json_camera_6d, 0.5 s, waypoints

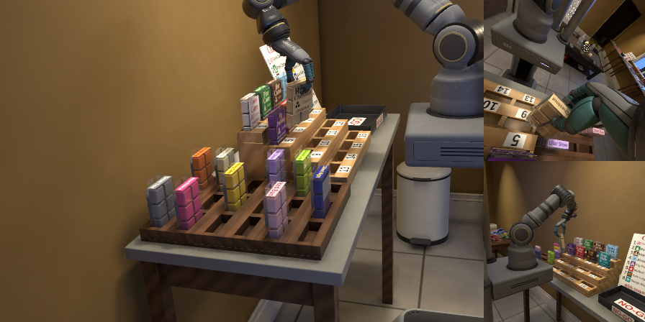R 133 -172 1173, 6 89 45, 71 27 -64, 20, tips 13 23 104, 17 56 105, 4 56 105. Base. Camera 1259, -10 -94 -32
{"arm": {"position": [0.133, -0.172, 1.173], "rotation": [0.697, -0.360, 0.619, 0.714, 0.274, -0.645], "gripper": 0.020, "thumb": [0.013, 0.023, 0.104], "index": [0.017, 0.056, 0.105], "middle": [0.004, 0.056, 0.105]}, "base": [0.000, 0.000, 0.000]}

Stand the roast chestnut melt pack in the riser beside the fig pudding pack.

{"arm": {"position": [0.152, -0.119, 1.218], "rotation": [0.371, -0.406, 0.835, 0.928, 0.157, -0.337], "gripper": 0.006, "thumb": [0.014, 0.036, 0.101], "index": [0.018, 0.047, 0.102], "middle": [0.004, 0.051, 0.104]}, "base": [0.000, 0.000, 0.000]}
